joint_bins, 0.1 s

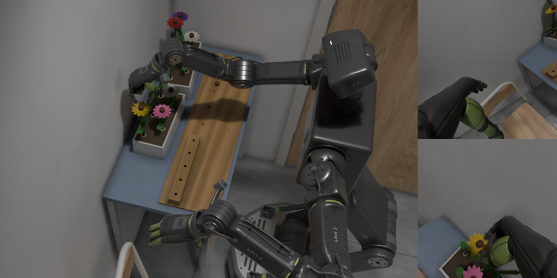R joints 68 1 -29 67 28 -90 19, 645 -24 1020, -3 10 -99, 97 25 -1, 15, tips 15 25 124, 15 68 125, 7 43 74, -10 40 66, -22 39 60. L joints 54 104 -38 116 93 -66 19, 382 448 1071, 0 0 -100, -100 0 0, 96, tips 15 12 123, 21 -106 124, 4 -106 125, -13 -107 122, -28 -104 102. Torso joints 396. Base. Camera 221 992 2254, 11 -60 -80, -97 -25 5

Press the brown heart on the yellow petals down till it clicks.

127 127 127 125 127 131 127 37 128 131 128 128 126 128 128 128 128 128 128 128 128 128 128 128 128 128 128 128 128 128 255 128 128 128 128 128 128 128 128 128 128 128 128 128 128 128 128 128 128 128
